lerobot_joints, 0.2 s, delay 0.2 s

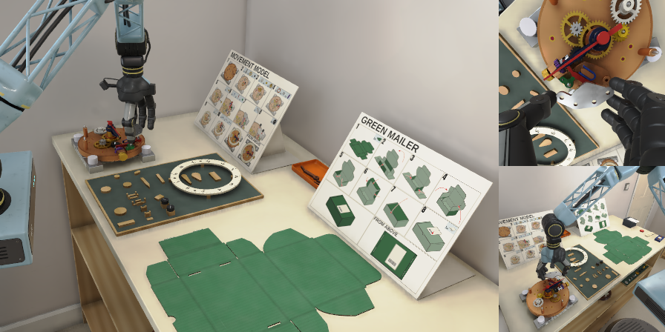R joints -18 42 46 106 -40 49 19, 458 514 103, 1 2 -100, 43 90 2, 81, tips 0 -53 176, 30 52 178, 0 52 178, -30 47 178. Torso joints 524. Base. Camera 290 -1028 804, 29 83 -47, 95 -31 5
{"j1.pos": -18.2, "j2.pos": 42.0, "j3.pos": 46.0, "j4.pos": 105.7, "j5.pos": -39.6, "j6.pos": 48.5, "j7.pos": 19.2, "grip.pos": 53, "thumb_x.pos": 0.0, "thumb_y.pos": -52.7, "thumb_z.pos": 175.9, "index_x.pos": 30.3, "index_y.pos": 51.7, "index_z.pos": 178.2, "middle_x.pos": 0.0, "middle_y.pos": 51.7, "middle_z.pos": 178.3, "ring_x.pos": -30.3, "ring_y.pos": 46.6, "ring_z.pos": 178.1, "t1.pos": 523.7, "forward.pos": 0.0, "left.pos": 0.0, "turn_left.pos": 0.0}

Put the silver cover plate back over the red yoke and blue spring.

{"j1.pos": -19.6, "j2.pos": 42.3, "j3.pos": 45.7, "j4.pos": 105.0, "j5.pos": -39.4, "j6.pos": 48.5, "j7.pos": 20.6, "grip.pos": 43, "thumb_x.pos": 0.0, "thumb_y.pos": -46.1, "thumb_z.pos": 175.8, "index_x.pos": 30.3, "index_y.pos": 46.0, "index_z.pos": 178.0, "middle_x.pos": 0.0, "middle_y.pos": 46.9, "middle_z.pos": 178.1, "ring_x.pos": -30.3, "ring_y.pos": 46.8, "ring_z.pos": 178.1, "t1.pos": 524.1, "forward.pos": 0.1, "left.pos": 0.1, "turn_left.pos": 0.0}
